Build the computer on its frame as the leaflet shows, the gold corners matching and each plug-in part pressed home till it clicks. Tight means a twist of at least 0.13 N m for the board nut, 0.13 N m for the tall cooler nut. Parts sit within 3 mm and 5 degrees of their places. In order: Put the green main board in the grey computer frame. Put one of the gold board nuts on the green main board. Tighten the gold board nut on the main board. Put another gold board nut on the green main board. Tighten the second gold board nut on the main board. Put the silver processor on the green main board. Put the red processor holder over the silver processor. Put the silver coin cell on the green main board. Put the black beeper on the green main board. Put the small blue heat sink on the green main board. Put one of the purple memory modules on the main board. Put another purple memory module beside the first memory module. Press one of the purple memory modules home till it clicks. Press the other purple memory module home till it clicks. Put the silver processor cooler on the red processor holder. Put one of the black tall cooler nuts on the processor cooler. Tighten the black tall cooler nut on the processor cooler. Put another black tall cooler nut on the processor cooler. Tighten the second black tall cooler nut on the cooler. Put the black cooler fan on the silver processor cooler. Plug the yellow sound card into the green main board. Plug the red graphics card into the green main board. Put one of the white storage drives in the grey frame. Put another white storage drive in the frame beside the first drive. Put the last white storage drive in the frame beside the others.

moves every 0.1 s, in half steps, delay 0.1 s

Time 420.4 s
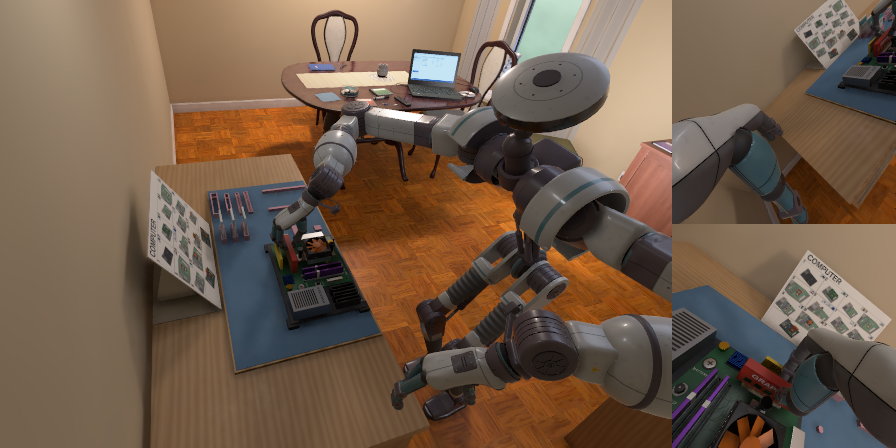C539 R480710480499600501406499465010t521543652i527573654m509573655e533649603 L565677341500600499600500500119t522514652i530370654m506370654e702611318

R498498501
R498494501
R498492501
hold
hold
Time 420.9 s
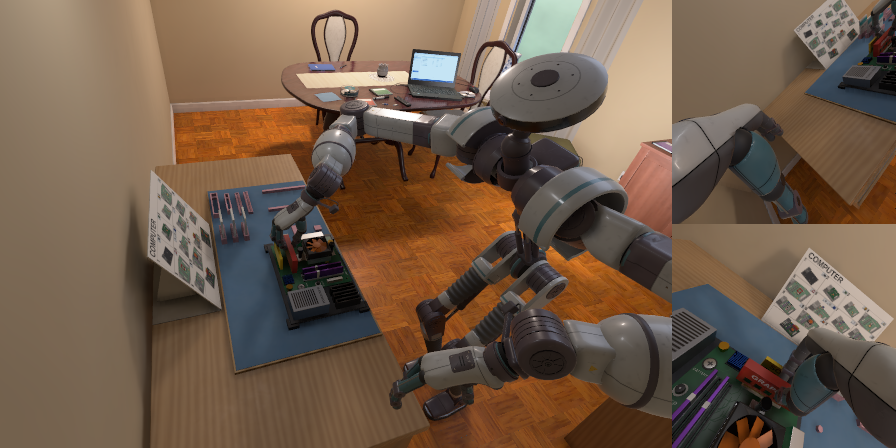C539 R480710480500600502406500465010t521542652i527573654m509572655e533649602 L564676341500600499600500500119t522514652i530370654m506370654e702611318

Rt503527490i502484494m499486493
Rt500501500i500499500m500499500
Rt500499500i500501500m500501500
R500494500500500500500i499501500
R501498502t500501499m500501499
Rt500501499i499501499
Rt500497499i499505499m500505499
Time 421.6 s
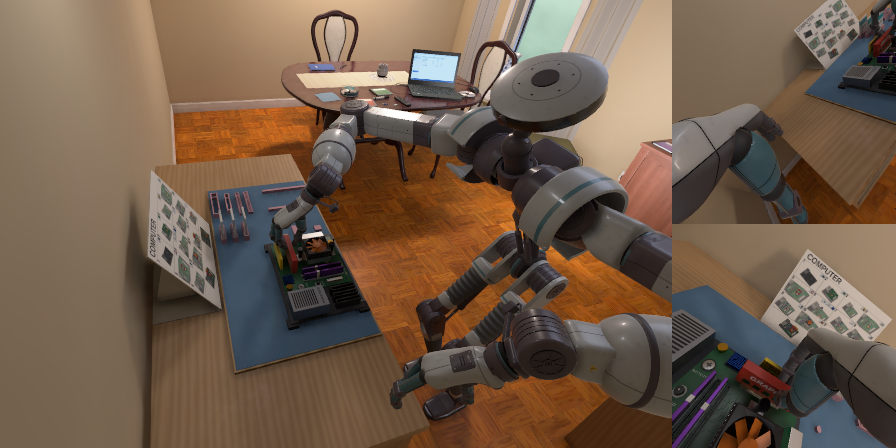C539 R480709480500600502406500465015t521539653i527575655m509575655e533648602 L565676341500600499600500500119t522514652i530370654m506370654e702611318

Rt500495500i502509500m500507500
R500500500i504507501m500505500
Rt500498501i504502501
R500496500t500500501i504498500
R500490500i503498500
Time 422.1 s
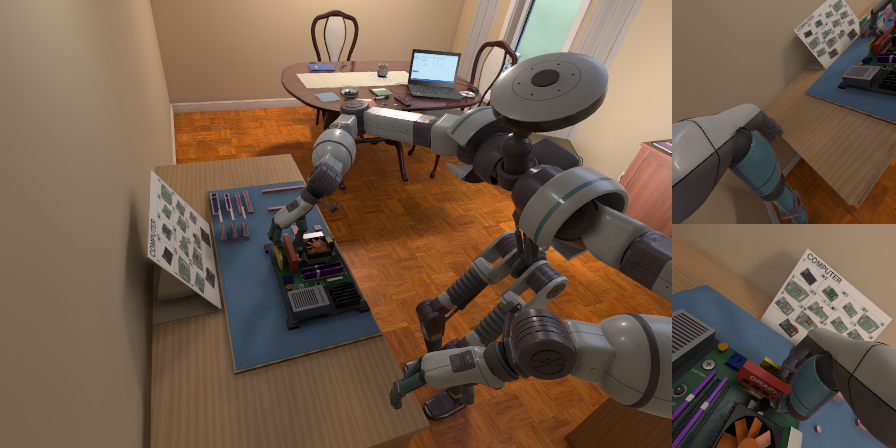C539 R480709480500600502406500465026t521534653i530582655m509581655e533648602 L565677341500600499600500500119t522514652i530370654m506370654e702611318

R500482500t500501500
R500474500i501500500
R500476500i501500500
hold
hold
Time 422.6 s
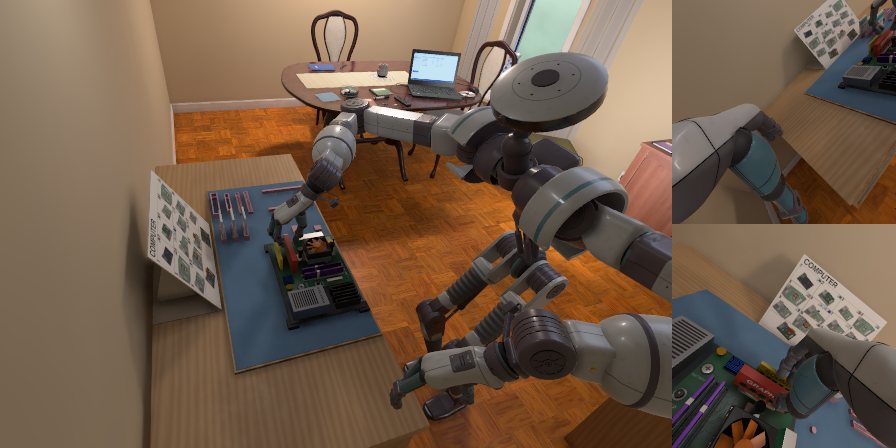C539 R480704480500600502406500465025t521535653i533580655m509581655e533647602 L565676341500600499600500500119t522514652i530370654m506370654e702611318

R500500500
hold
Rt500499500i500503500m500499499
Rt500489502i499515503m499490493
Rt500471503i495532503m498477472
Rt500459500i491540499m499476453
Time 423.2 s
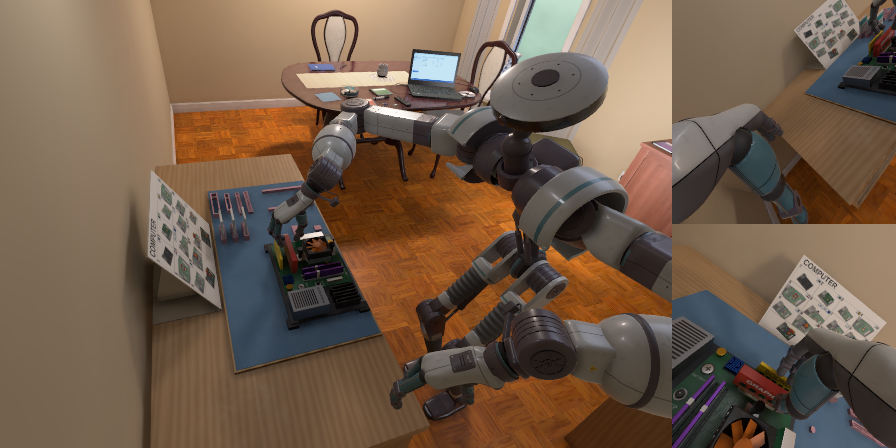C539 R480704480500600502406500465038t521524656i532597658m509568644e533647602 L565677341500600499600500500119t522514652i530370654m506370654e702611318

Rt501462496i492533495m500486451
Rm501497469
Rt500490497i495507497m502498489
Ri497502499m501500495
hold
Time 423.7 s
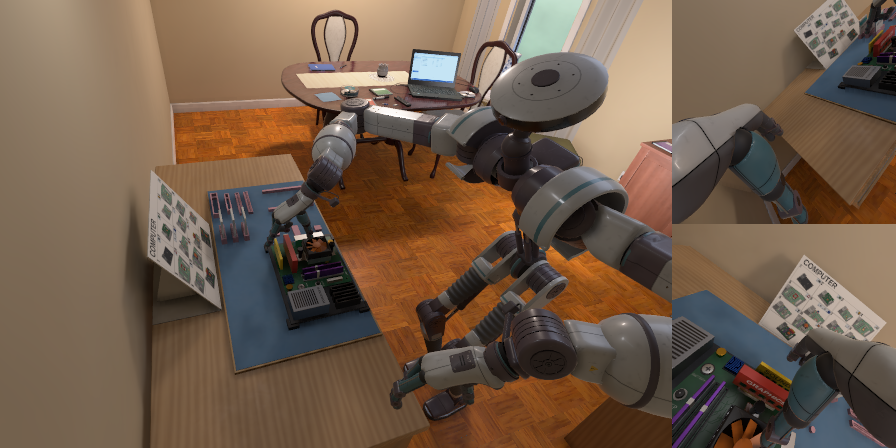C539 R480704480500600502406500465083t521487652i522627654m509553595e533647602 L565677341500600499600500500119t522514652i530370654m506370654e702611318

R497496502500498500500t500508502i499498501
R489482509500488500500t500511502i499494502
R475466521500474500500t500514501i499490501
R458450534499456498500t500512500i500490501
R445438547499444498500t500509500i500490500e529462538
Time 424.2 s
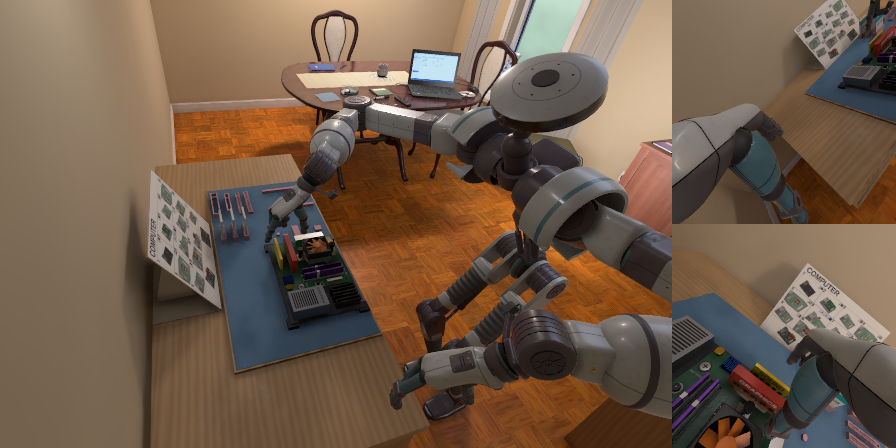C539 R475698484500600502414501449064t521501653i521618655m509554593e536643607 L565677341500600499600500500119t522514652i530370654m506370654e702611318

R438426552497438499500t500503500i500496500e526460533
R437418550497438499500t500503500i500497500e517468522
R437424550499440498500i500497500e504480507
R439434549499440498500e489486490
R437474550498436497500t500501500i500501500e484500482
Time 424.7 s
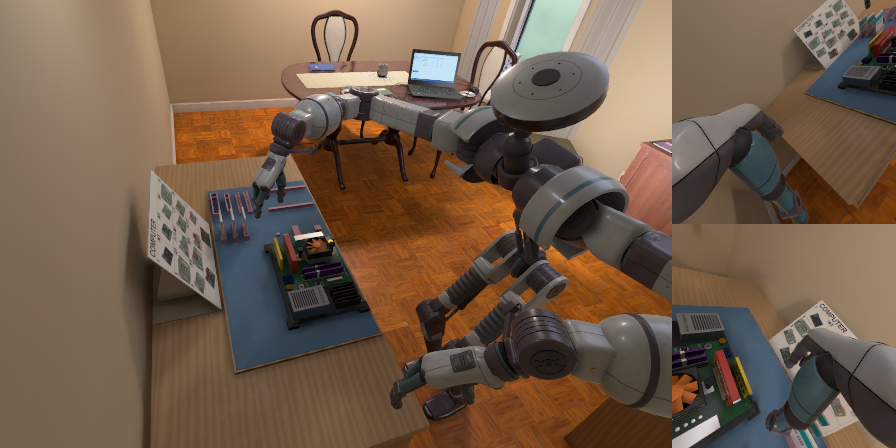C539 R459679497499600501452501412056t521506653i521611655m509554593e538636611 L565676341500600499600500500119t522514652i530370654m506370654e702611318

R435528551499434498500t500510500i501492500m500500498
R432570553499434498500t500501500i500498500m499500500
R433594555499434498500t501510500i501490500m500500499
R435590551500436500500t500495500i500503500m500500501
R444578546502442499500
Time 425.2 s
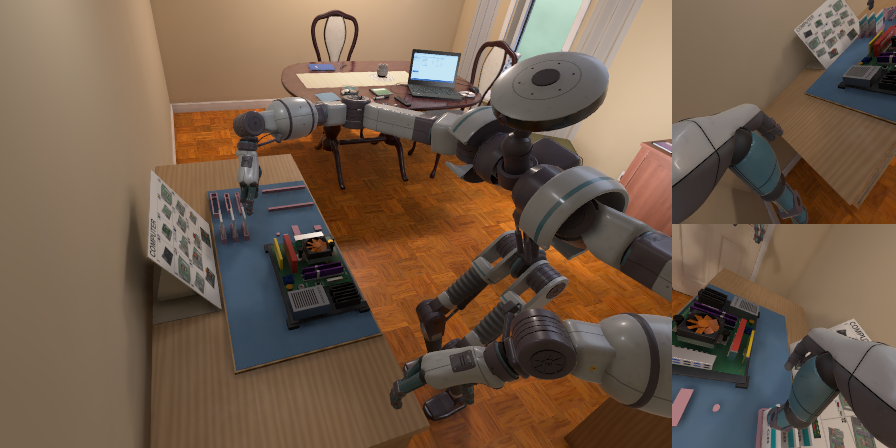C539 R442694511500600499509499400045t522513653i522604655m509554592e529645598 L564677341500600499600500500119t522514652i530370654m506370654e702611318

R456558535503454501500e454518429
R470542524503468501500e469508449
R484524513503482501500
R496512505
R498502501
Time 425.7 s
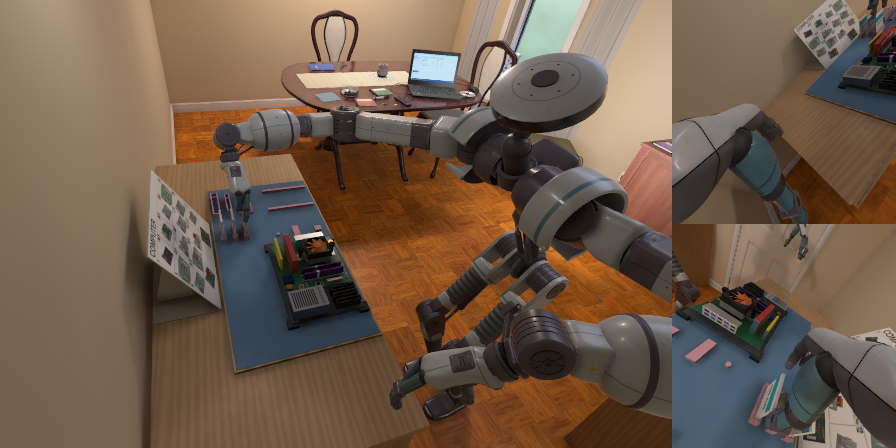C539 R435704516501600499534499406054t522507653i522609655m509554593e522648587 L565677341500600499600500500119t522514652i530370654m506370654e702611318

hold
hold
R500510500501500502500
R499522503
R499524503503502501500
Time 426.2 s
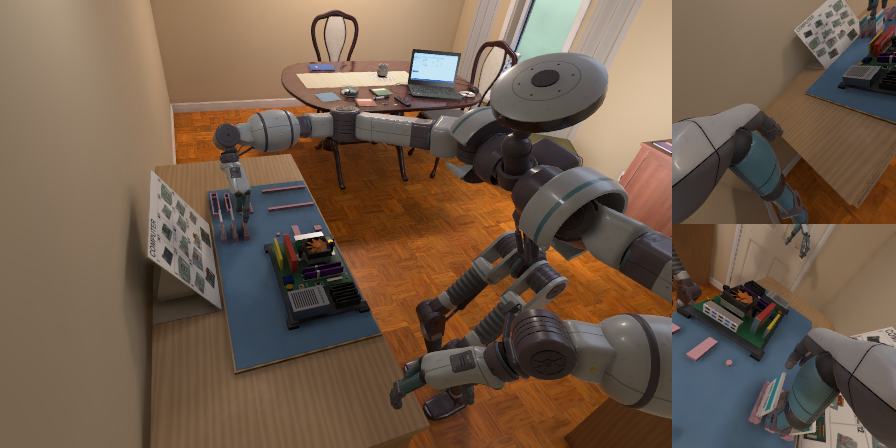C539 R435706516500600500534500406054t522507653i522609655m509554593e523649587 L565677341500600499600500500119t522514652i530370654m506370654e702611318

R499516503
R500510500
R500508500
hold
hold
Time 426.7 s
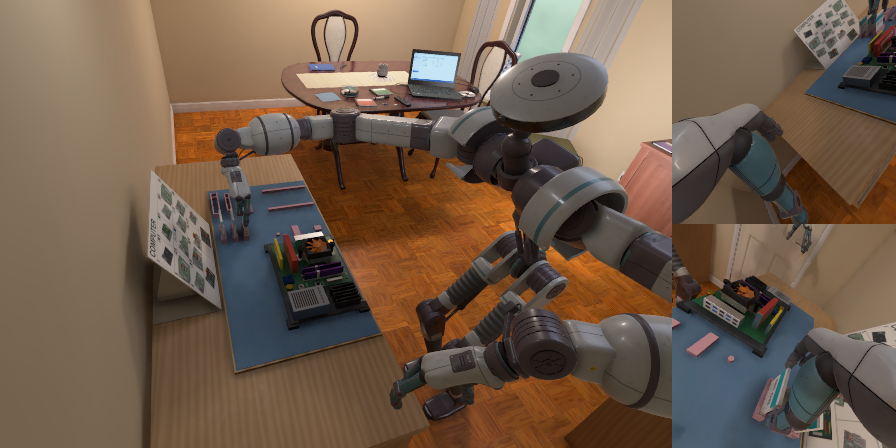C539 R435709517500600501533501406054t522507653i522609655m509554593e523650586 L565677341500600499600500500119t522514652i530370654m506370654e702611318

hold
Rt500503500i500498500
Rt500505500i500497500
Ri500497500
Rt500504500i500497500
Rt500504500i500497500
Rt500504500i500496500
Rt500504500i500496500
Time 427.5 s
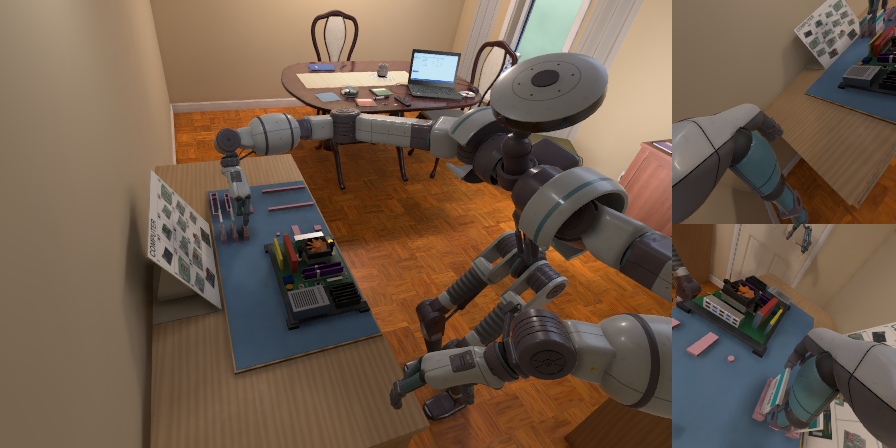C539 R435709517500600501533501406046t521514653i522605655m509554593e523650586 L565677341500600499600500500119t522514652i530370654m506370654e702611318

Rt500504500i500496500
Rt500505500i500495500
Rt501518498i502482498m500500497
Rt502531494i503469495m500499496
Rt502535493i504466494
Rt503537492i505464493m500500496
Rm500500496
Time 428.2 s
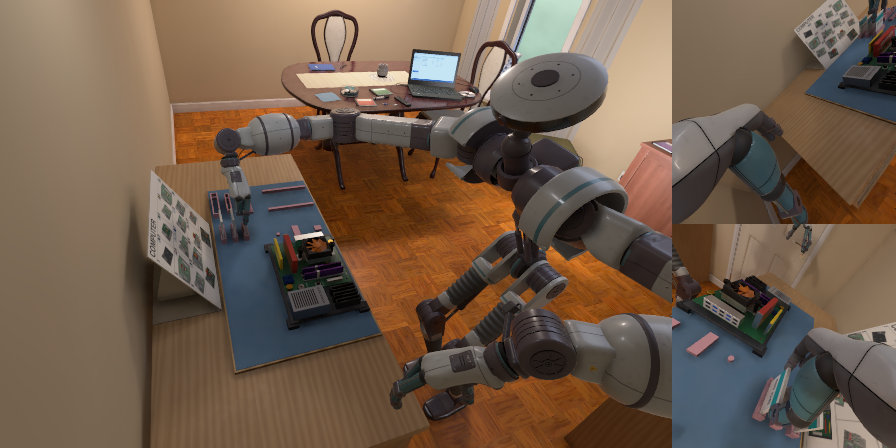C539 R435709517500600501533501406039t521517653i521601655m509554589e523650586 L565677341500600499600500500119t522514652i530370654m506370654e702611318

Ri504463492m500500496
Rm500500496
hold
Rm500500496
hold
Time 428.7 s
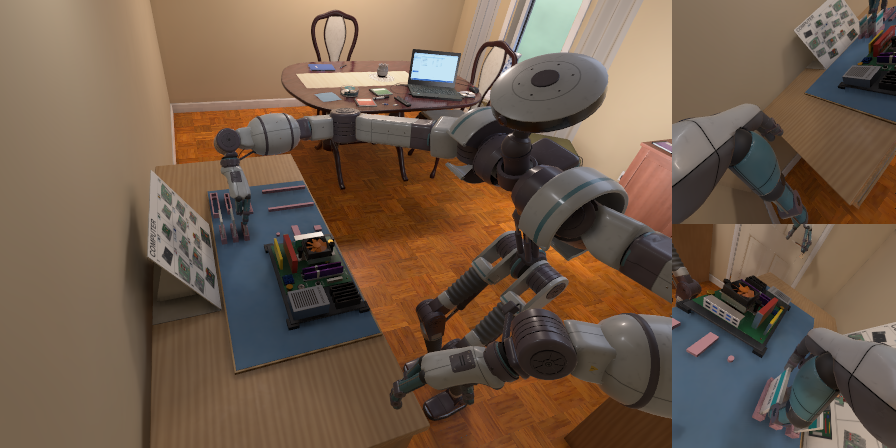C539 R435709517500600501533501406040t521518653i521601654m509554583e523650586 L565677341500600499600500500119t522514652i530370654m506370654e702611318

R500498500m500501497
R500494500
R500490500
R500488500
R500488500
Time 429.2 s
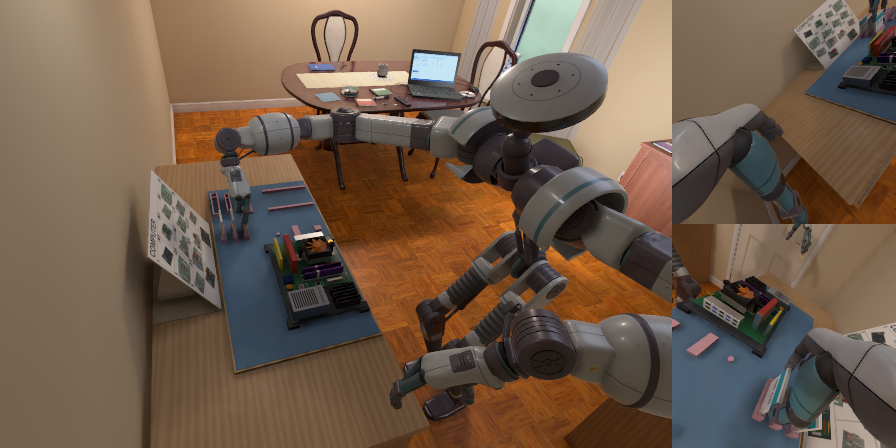C539 R435708517500600501533501406040t522518653i521601654m509555579e523649587 L565677341500600499600500500119t522514652i530370654m506370654e702611318

R500486500
R500482500
R500478500
R502476499
R502474499
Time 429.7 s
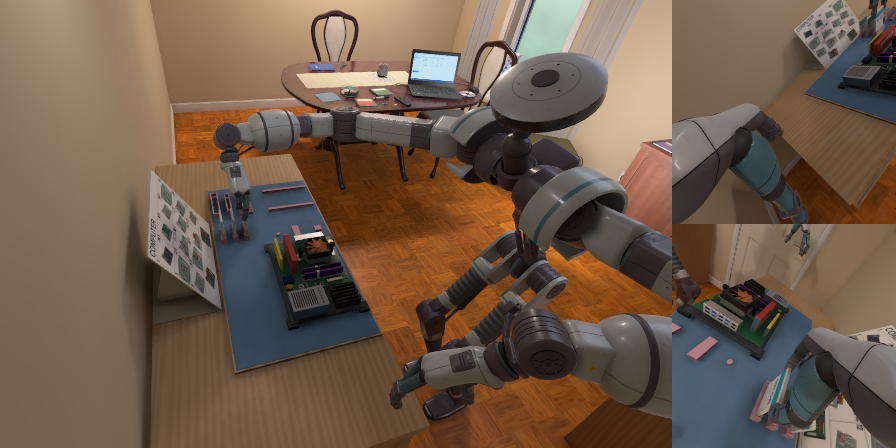C539 R435703517500600501533501406040t522518653i521601654m509555579e523648587 L565677341500600499600500500119t522514652i530370654m506370654e702611318

R500478500e498484501
hold
R500496500t502536492m500501499
hold
hold
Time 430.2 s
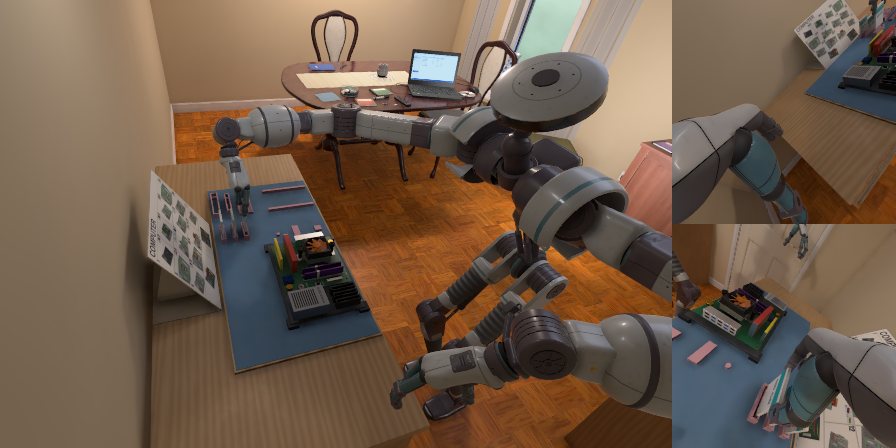C539 R435700517500600501533501406040t521517653i521601654m509556579e522646587 L565677341500600499600500500119t522514652i530370654m506370654e702611318

R515486490500506500500
R534472476500516500500
R564458452498532501500
R590452432498544501500
R605448423498550501500e552472576
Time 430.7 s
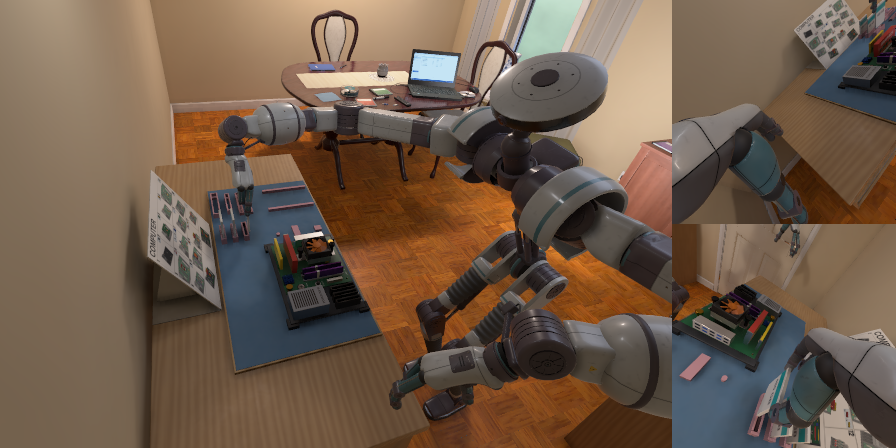C539 R444694510500600501518501402041t521518653i521601654m509556579e529644599 L564677341500600499600500500119t522514652i530370654m506370654e702611318

R607448419498552501500
R605454420497552499500
R605462420497552499500
R605472420497552499500
R604482418496550500500e507482510
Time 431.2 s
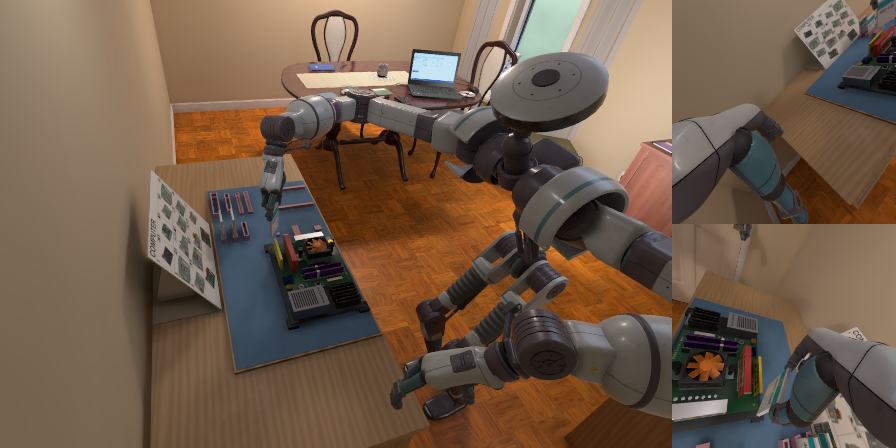C539 R471682490500600502472501404041t521518653i521601654m509556579e538637610 L565677341500600499600500500119t522514652i530370654m506370654e702611318

R604494421497550499500
R604504421498552501500
R603516419498552501500
R603526419497552499500
R603534419497552499500
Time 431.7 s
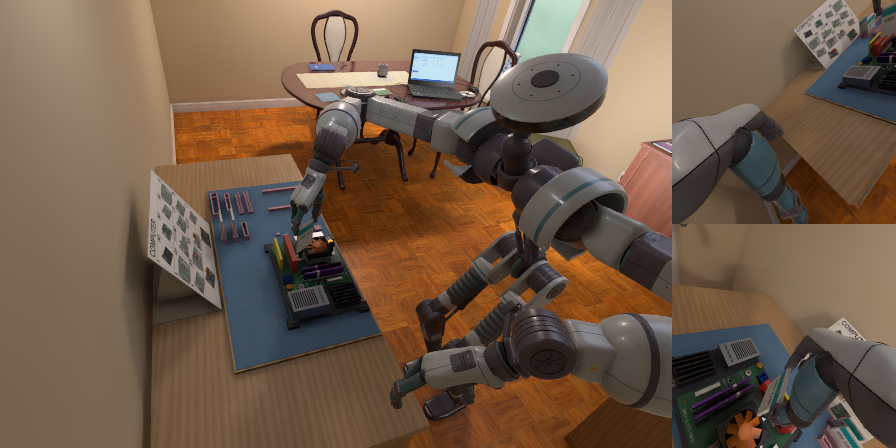C539 R499683469499600500432500426041t521518653i521601654m509556579e531638601 L565676341500600499600500500119t522514652i530370654m506370654e702612318

R601538420500550500500e429528386
R593538426500546500500t501536492e430528374
R579536437501540502500e440530374
R557534456502530499500
R535526473502518499500
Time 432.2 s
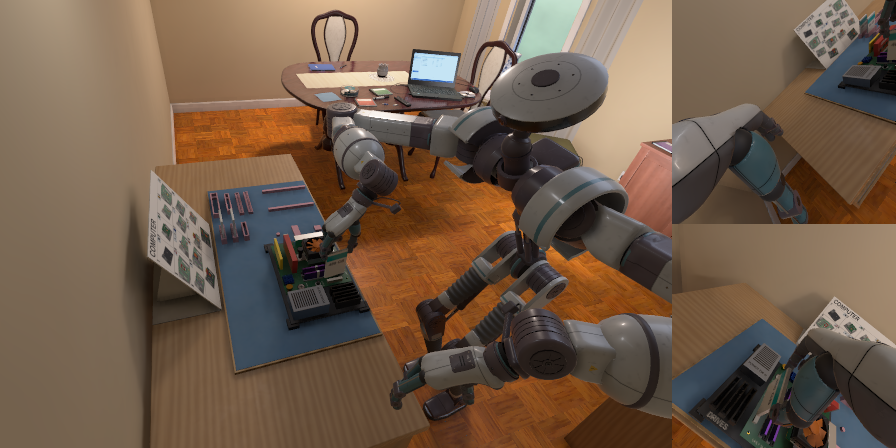C539 R522693451499600499409499459040t520518653i521601654m509556579e516646573 L565677341500600499600500500119t522514652i530370654m506370654e702612318

R517516489
R506506498
R500500500500502500500
hold
hold
